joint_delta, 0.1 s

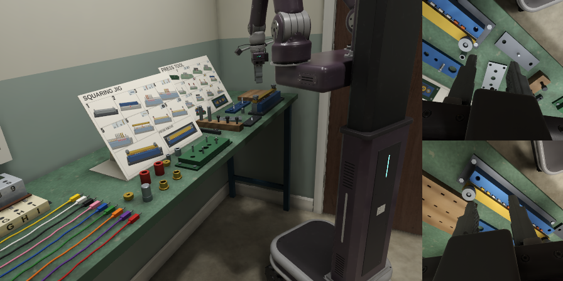R joints -1 33 29 77 0 42 103, 508 -177 997, 0 1 -100, -98 21 0, 42. L joints -21 18 34 100 1 28 -102, 389 63 997, 0 -1 -100, -85 53 0, 42. Torso joints 797. Base. Camera -694 923 1263, 82 -44 -37, -50 -86 -8

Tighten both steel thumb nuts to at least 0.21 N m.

R500504497496500508500500 L501502498498500506500500 B500500500
